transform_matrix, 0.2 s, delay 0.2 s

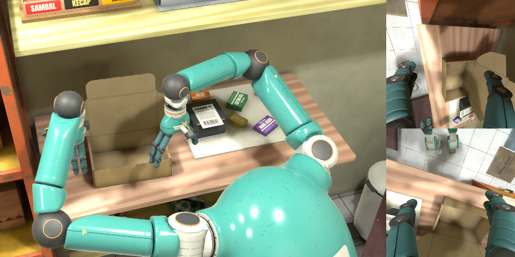R 366 63 1055, 0 0 -100, 0 100 0, 126, tips 0 -75 146, 12 74 147, -12 74 147. L 504 305 1103, 33 -15 -93, 85 -37 37, 126, tips 0 75 145, 12 -74 147, -12 -74 147. Base. Camera -589 774 2194, 58 -47 -66, -61 -79 2
right matrix: -1.000 0.002 0.001 0.366 0.002 1.000 0.001 0.063 -0.001 0.001 -1.000 1.055; gripper: 0.126; thumb: 0.000 -0.075 0.146; index: 0.012 0.074 0.147; middle: -0.012 0.074 0.147
left matrix: 0.402 0.853 0.333 0.504 0.916 -0.371 -0.154 0.305 -0.008 0.367 -0.930 1.103; gripper: 0.126; thumb: 0.000 0.075 0.145; index: 0.012 -0.074 0.147; middle: -0.012 -0.074 0.147
base: 0.000 0.000 0.000

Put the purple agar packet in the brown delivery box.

right matrix: -1.000 0.024 0.000 0.368 0.024 1.000 0.001 0.056 0.000 0.001 -1.000 1.054; thumb: 0.000 -0.071 0.146; index: 0.012 0.070 0.147; middle: -0.012 0.070 0.147
left matrix: 0.402 0.853 0.333 0.505 0.916 -0.371 -0.154 0.305 -0.008 0.367 -0.930 1.102
